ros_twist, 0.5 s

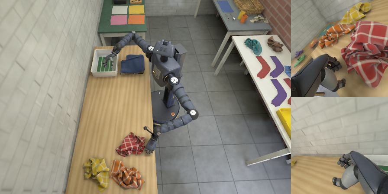R 529 -255 262, 34 71 -62, 90 -43 0, 43, tips 15 18 124, 21 76 126, 4 76 125, -13 76 122, -28 79 109. L 493 573 22, 4 -6 -100, -80 -60 0, 34, tips 15 -22 124, 21 -72 125, 4 -72 125, -12 -72 122, -27 -74 109. Base. Camera 660 885 1423, -23 -48 -85, -90 44 -1

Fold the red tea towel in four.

right_twist: {linear: {x: 0.000, y: 0.000, z: 0.000}, angular: {x: 0.00, y: 0.00, z: 0.00}}
right_gripper: {position: 0.044}
right_thumb: {thumb_x: 0.000, thumb_y: 0.000, thumb_z: 0.000}
right_index: {index_x: 0.000, index_y: 0.000, index_z: 0.000}
right_middle: {middle_x: 0.000, middle_y: 0.000, middle_z: 0.000}
right_ring: {ring_x: 0.000, ring_y: 0.000, ring_z: 0.000}
right_little: {little_x: 0.000, little_y: 0.000, little_z: 0.000}
left_twist: {linear: {x: 0.027, y: -0.038, z: -0.006}, angular: {x: 0.01, y: 0.00, z: 0.25}}
left_gripper: {position: 0.013}
left_thumb: {thumb_x: 0.001, thumb_y: -0.021, thumb_z: -0.004}
left_index: {index_x: 0.000, index_y: 0.012, index_z: -0.002}
left_middle: {middle_x: 0.000, middle_y: 0.010, middle_z: -0.001}
left_ring: {ring_x: 0.000, ring_y: 0.003, ring_z: 0.000}
left_little: {little_x: 0.000, little_y: 0.003, little_z: 0.000}
cmd_vel: {linear: {x: 0.000, y: 0.000}, angular: {z: 0.000}}
